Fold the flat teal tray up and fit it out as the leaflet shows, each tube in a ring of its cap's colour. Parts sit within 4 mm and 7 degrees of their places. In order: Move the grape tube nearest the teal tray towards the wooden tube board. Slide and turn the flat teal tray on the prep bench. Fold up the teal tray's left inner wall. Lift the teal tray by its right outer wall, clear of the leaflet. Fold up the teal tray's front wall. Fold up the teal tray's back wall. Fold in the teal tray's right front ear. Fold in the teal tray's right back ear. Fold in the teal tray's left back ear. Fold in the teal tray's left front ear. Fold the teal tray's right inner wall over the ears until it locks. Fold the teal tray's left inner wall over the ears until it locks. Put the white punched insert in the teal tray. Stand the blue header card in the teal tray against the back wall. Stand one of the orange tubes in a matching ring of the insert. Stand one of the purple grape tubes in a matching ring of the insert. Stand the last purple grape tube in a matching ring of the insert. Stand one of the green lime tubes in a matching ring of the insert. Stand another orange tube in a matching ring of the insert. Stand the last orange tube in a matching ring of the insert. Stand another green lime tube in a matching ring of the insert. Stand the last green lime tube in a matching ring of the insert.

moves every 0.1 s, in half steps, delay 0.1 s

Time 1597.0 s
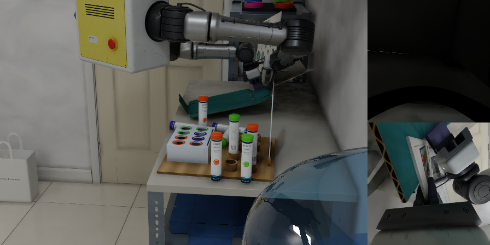C520 R589625761493538592401486498003e588573645 L581655771537593500491503400005e482608780

L499500502
L499502502494490501500
L499500502494490501503
L499500502493490500500
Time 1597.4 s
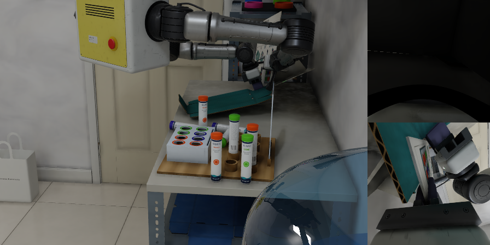C520 R589625761493538592401486498003e588573645 L581655771538593500492503400006e482608780

hold
L499502502493490500500
L499502502493488500503
L499502502
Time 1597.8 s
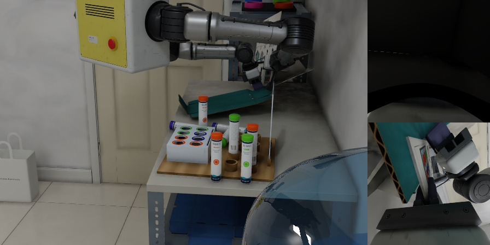C520 R589625761492537592401486497003e588572645 L581655771538592499493502400009e482608780

L497502501492488502500
hold
hold
L499502502493486500500
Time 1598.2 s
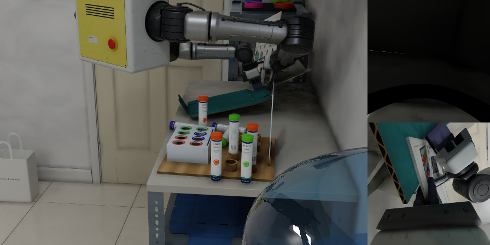C520 R588625761492537593401486497003e588572645 L580655771538593499494502400008e482608781

L498502503493486500500
hold
L498502503492488502505
L498502503492486502500
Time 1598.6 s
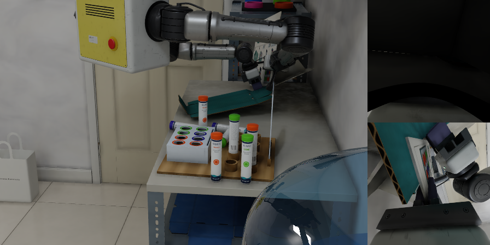C520 R588625761492537593401486497003e588572645 L580655771538593499495501400009e481609781

hold
L498502503493486500500
L498504503493486500503
L499504502492486502500
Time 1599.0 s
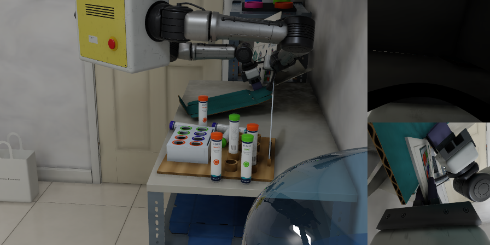C520 R588625761492537593401486497004e588572645 L580655772538592499497501400014e481609781

L499504502492486502500
L499502502
L498502503493486500500
hold
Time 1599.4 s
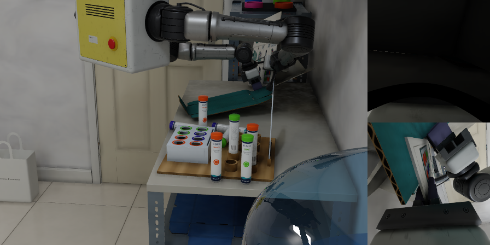C520 R588625761492537593401486497004e588572645 L580655772538592499498500400013e481609781

L498504503492486502500
hold
hold
hold
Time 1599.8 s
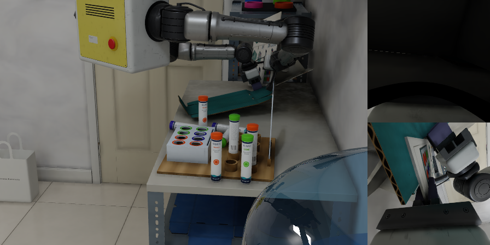C520 R588625761492537593401486497004e588572645 L580655772538593499499500400013e481609781

L499502502493486500500
hold
hold
hold
hold
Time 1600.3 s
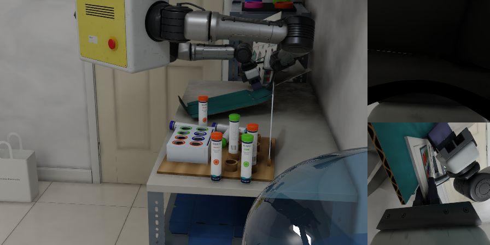C520 R588625761492537593401486497004e588572645 L580655772538592499499500400013e481609781

hold
hold
hold
hold
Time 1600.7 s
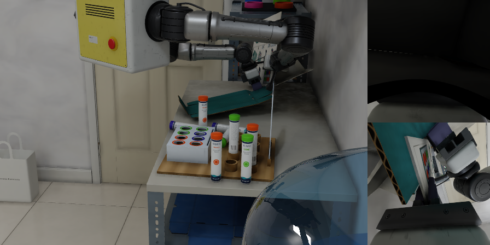C520 R588625761492537593401486497004e588572645 L580655772538592499499499400013e481609781

hold
hold
hold
hold
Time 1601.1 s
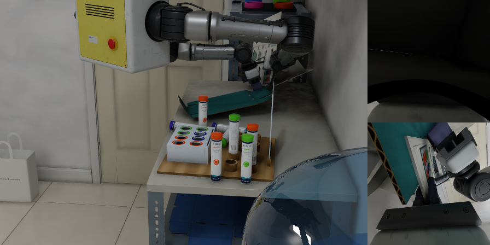C520 R588625761492537593401486497004e588572645 L580655772538592499500500400013e481609781

L500502500
L500502500494490501500
L501500498
L501500498493490500503
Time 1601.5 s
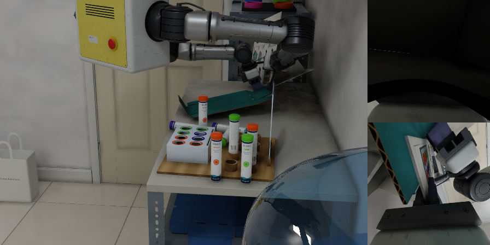C520 R588625761492537593401485497004e588572645 L580655772538592500499500400012e481609781

hold
L501500498494492501500
L502500497
L503500492493492500494
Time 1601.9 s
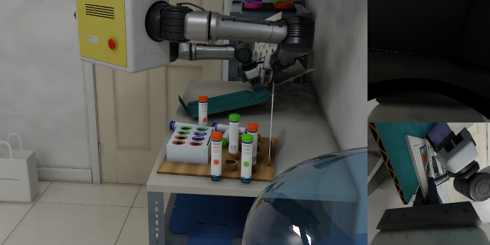C520 R588625761492537592401485497003e588572645 L580655772538593500499500400015e481609781

L503500492493492500500
hold
L501500494494492501500
L501500494494492501500
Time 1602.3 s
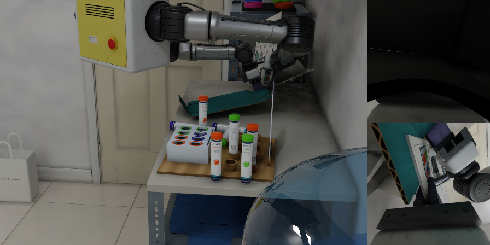C520 R588625761492537592401485497003e588572645 L580655771538592500498500400008e481609780

L503500492494494501500
hold
L501498491494494501500
L502498489494494501503
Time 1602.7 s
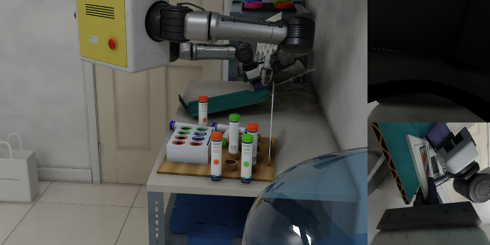C520 R589625761493538592401485498003e588572644 L580655771538593500497501400007e482609780

L503498488496496500503
L503500488496498500503
L502500485
L502498485
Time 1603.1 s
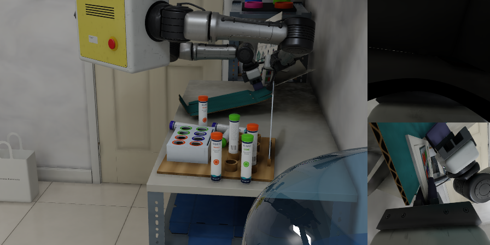C520 R589625760493538592401485499003e588573644 L581655770538593500497501400008e482609779

L502498485496500500500
L503498483
L503498483497500501503
L503498483497500501503
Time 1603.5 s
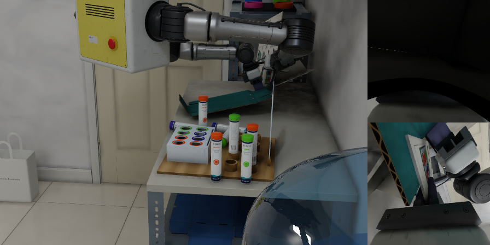C520 R589625760494538592401485499003e588573643 L581655770538593501497502400008e483608779

L502498482496502500503
L502498482496504500503
L503498480497504501503
L503498480497504501492
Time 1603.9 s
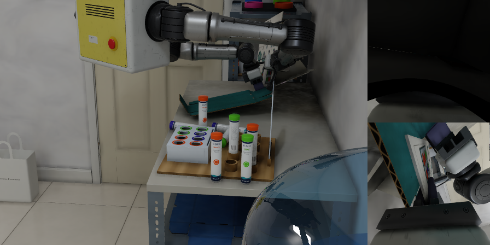C520 R589625760494538592401485500003e588574643 L581655770537593500497502400007e483608778

hold
L502496482
L503496480498504499500
hold
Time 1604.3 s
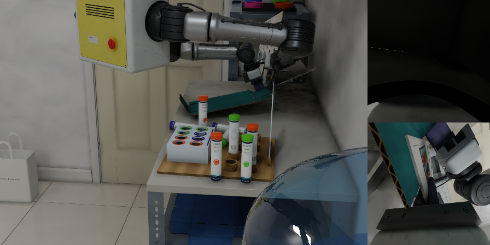C520 R590625760495538592401485500003e588574643 L581655769537593500495501400000e483608778

hold
L502496485
hold
L503496483
hold
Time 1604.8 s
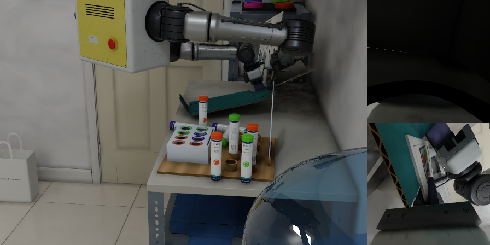C520 R590625760495538592401486500003e588574643 L582655768537593499495501400000e483608778

L503496483498504499500
hold
hold
hold
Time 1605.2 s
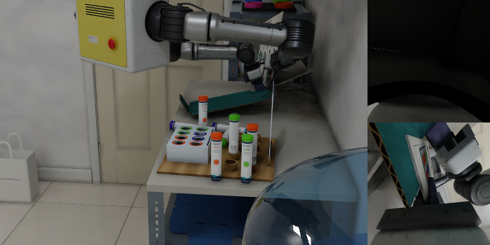C520 R590625760495538592401486500003e588574643 L582655768537593499494501400000e483608778

R498502511
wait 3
R497502512 L503496483
Le506492499
L502494482
hold
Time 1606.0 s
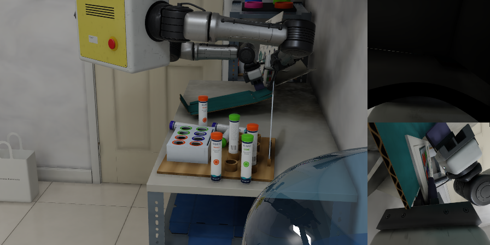C520 R590625760495538592401486500003e588574643 L582655768537593499494502400000e483607779

R497502512 L503496480
hold
R498502515 L503494480
hold
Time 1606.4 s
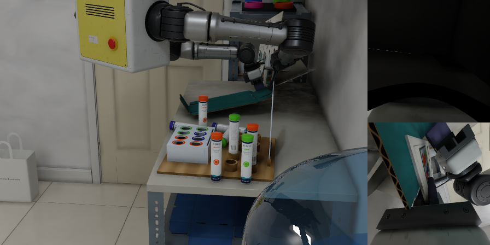C520 R590625760494538592401486500003e588573643 L582655768537593499493502400000e483607779

L502494478
hold
hold
hold
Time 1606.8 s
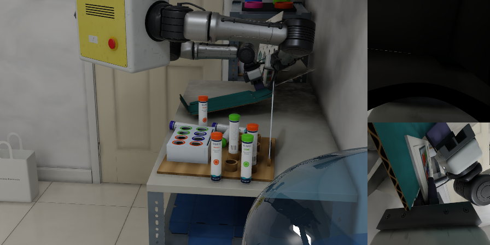C520 R590625760494538592401486500003e588573643 L582655768537593499493502400000e483607779

R497504517 L503496476
hold
hold
R498502518 L503494476
L504494474
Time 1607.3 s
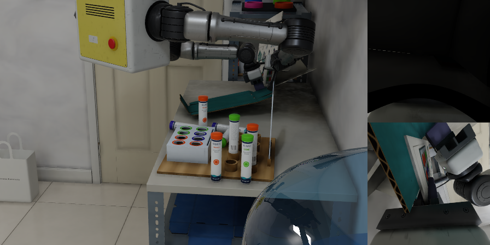C520 R590625760494538592401486499003e588573643 L582655768537593499493502400000e483607779

hold
L502496473
R497504517 L502496473
hold
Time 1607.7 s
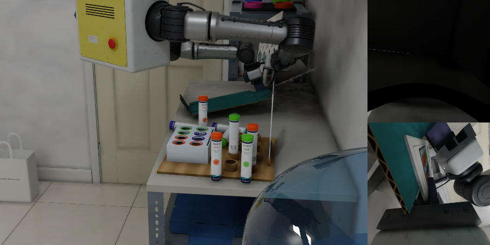C520 R590625760494538592401486499003e588572644 L582655768538593499493502400000e483607779

L503496472
hold
R497502520 L503494472
L503494472
hold
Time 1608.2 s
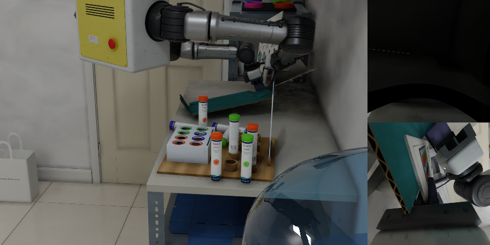C520 R590625760494538592401486499003e588572644 L582655768537593500493502400000e483607779

R497504520 L503496469
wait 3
R498504522 L505494470
hold
L504494467
hold
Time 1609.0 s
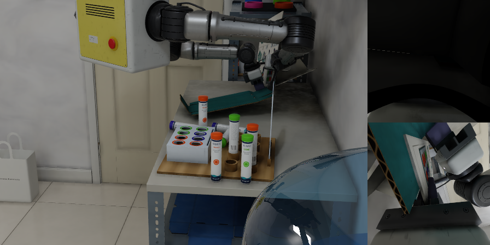C520 R590625760494539592401486499003e588572644 L582655767537593500493502400000e483607778

hold
hold
R497502524 L504494467
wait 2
R497504524
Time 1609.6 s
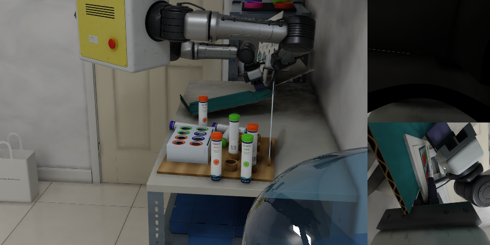C520 R590625760494539592401486499003e588571644 L582655767537593500493503400000e483607778

hold
hold
L503494464
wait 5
L503494464
hold
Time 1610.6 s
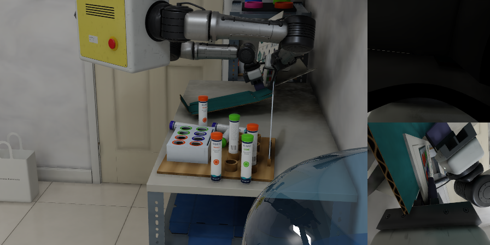C520 R590625760494539592401486499003e588571644 L582655767537593500494503400000e483607778

hold
hold
L504494463
hold
R498504527
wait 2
L503494462
hold
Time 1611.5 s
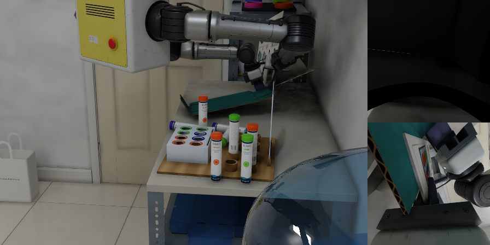C520 R590624760493539592401486499003e588571644 L582655767537593500494503400000e483607778

hold
L504494460
hold
hold
L504494460
R497504528
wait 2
L503494457
R497506528
hold
L503494457496502500500
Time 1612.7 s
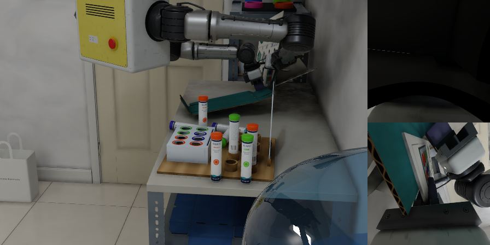C520 R590624760493539592401485499003e588571644 L582655767537593501494503400000e483608778

hold
hold
hold
L504492455
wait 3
L504494455
hold
hold
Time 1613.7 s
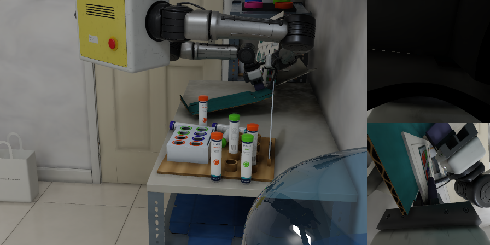C520 R590624760493539592401485499003e588570644 L582655767537593501494503400000e483608778

L502492454
hold
R496506533
hold
hold
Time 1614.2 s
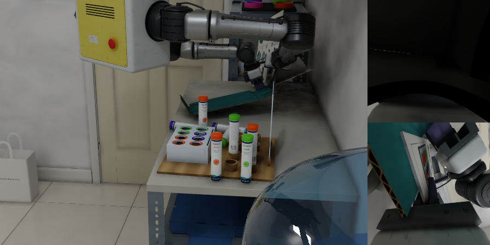C520 R590623761494539592401485499003e589569644 L582654767538593501495503400000e483607779

hold
hold
L505492454
hold
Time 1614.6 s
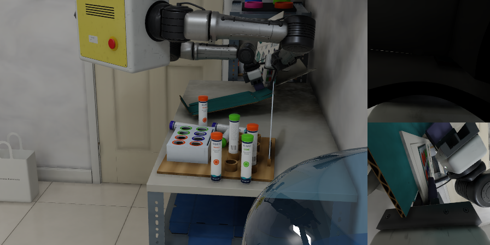C520 R590624760493538592401485499003e588571644 L581655767537593501495503400000e483608778

hold
hold
hold
hold
hold
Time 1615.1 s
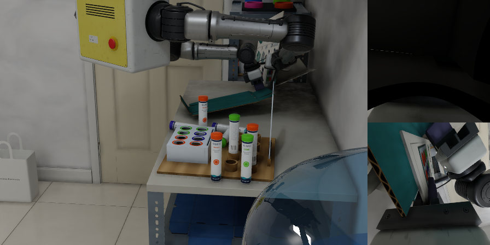C520 R590624760493538592401485499003e588571644 L581655767537593501495503400000e483608778

hold
hold
L504492451
hold
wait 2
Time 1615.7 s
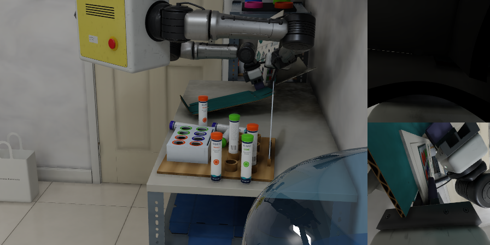C520 R590623761494539592401486499004e589569644 L582654767538593501495503400000e483607778

L500502451
R494512529
hold
hold
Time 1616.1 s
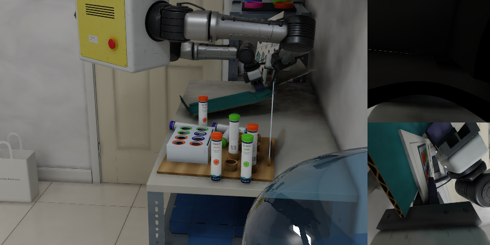C520 R590624760493538592401485499004e588571644 L581655766537593501495503400000e483608778

hold
hold
hold
hold
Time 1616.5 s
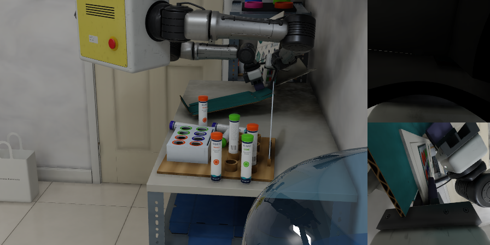C520 R590624760493538592401485499003e588570644 L581655767537593501495503400000e483608778

hold
hold
hold
hold
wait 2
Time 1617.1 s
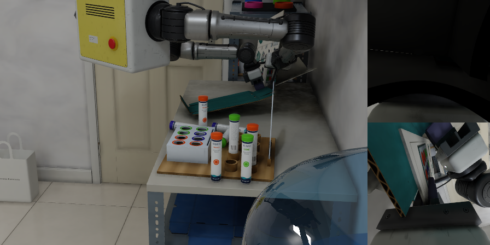C520 R590623761494539592401485499004e589569645 L582654767538593501495503400000e483607779

hold
hold
hold
L505492454
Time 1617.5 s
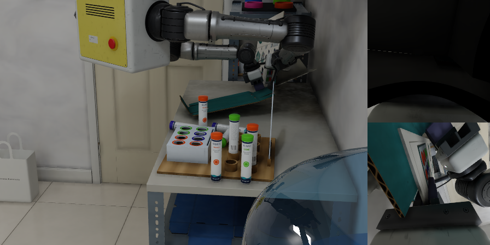C520 R590624760493538592401485499004e588571644 L581655766537593501495503400000e483608778

hold
hold
hold
hold
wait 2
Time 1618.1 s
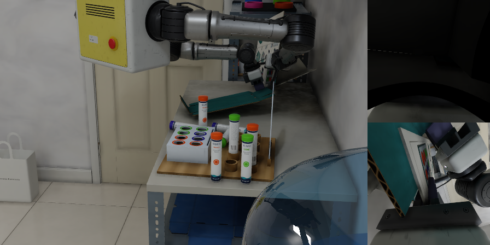C520 R590624760493538592401485499003e588570644 L581655767537593501495503400000e483608778

hold
hold
hold
hold
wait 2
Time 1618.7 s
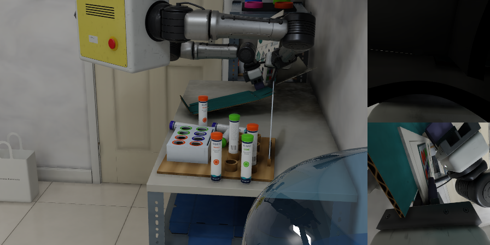C520 R590622761494539592401486499004e589569645 L582654767538593501495503400000e483607778

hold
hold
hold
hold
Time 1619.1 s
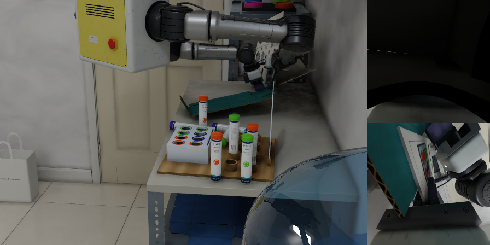C520 R590624760493538592401485499004e588571644 L581655766537593501495503400000e483608778

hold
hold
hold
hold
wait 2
